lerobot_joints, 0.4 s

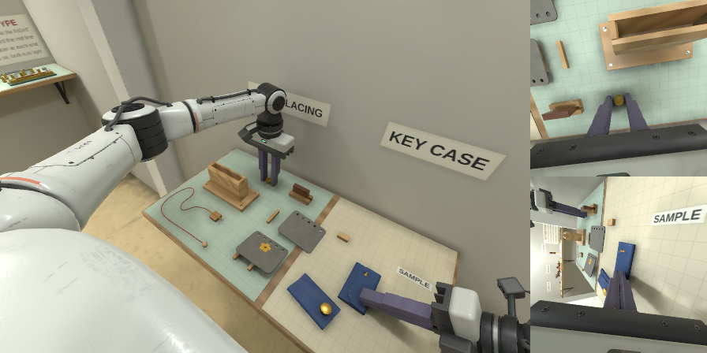R joints 70 47 -101 105 -56 26 -157, 407 2 25, 2 83 -55, -1 -55 -83, 0. L joints 74 42 -77 60 79 -86 17, 576 367 15, 0 0 -100, 1 100 0, 28. Torso joints 355. Base. Camera 136 51 510, 59 45 -67, 60 -80 0
{"right_j1.pos": 70.5, "right_j2.pos": 47.0, "right_j3.pos": -101.2, "right_j4.pos": 105.3, "right_j5.pos": -56.0, "right_j6.pos": 26.2, "right_j7.pos": -156.7, "right_grip.pos": 0, "left_j1.pos": 74.3, "left_j2.pos": 42.4, "left_j3.pos": -77.0, "left_j4.pos": 60.2, "left_j5.pos": 79.1, "left_j6.pos": -86.3, "left_j7.pos": 16.5, "left_grip.pos": 22, "t1.pos": 355.4, "forward.pos": 0.0, "left.pos": 0.0, "turn_left.pos": 0.0}

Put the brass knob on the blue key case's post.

{"right_j1.pos": 70.7, "right_j2.pos": 46.8, "right_j3.pos": -101.7, "right_j4.pos": 105.2, "right_j5.pos": -56.3, "right_j6.pos": 26.3, "right_j7.pos": -156.3, "right_grip.pos": 4, "left_j1.pos": 74.3, "left_j2.pos": 42.3, "left_j3.pos": -76.9, "left_j4.pos": 59.8, "left_j5.pos": 79.1, "left_j6.pos": -86.3, "left_j7.pos": 16.3, "left_grip.pos": 16, "t1.pos": 355.2, "forward.pos": -0.2, "left.pos": 0.0, "turn_left.pos": 0.0}
